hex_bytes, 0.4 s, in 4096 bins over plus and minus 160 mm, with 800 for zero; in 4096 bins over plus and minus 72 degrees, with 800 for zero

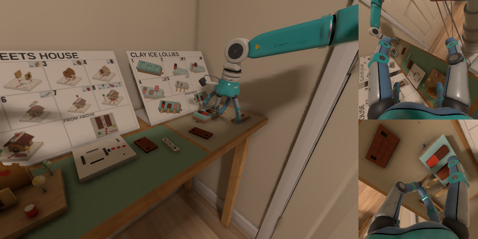R 155 208 510, -11 99 13, 75 -1 66, 0, tips 0 -6 122, 76 0 122, 0 7 122, -80 0 120. L -258 -1 99, 80 54 27, 30 4 -95, 126, tips 0 73 123, 73 0 123, 0 -73 123, -73 0 123. Base. Camera 264, 0 43 90, 100 0 0

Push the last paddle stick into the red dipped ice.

83376C8568027C67FFFFF800800800800800800800800800800800800800800800800800800000800800800800800800800800800800800800800800800
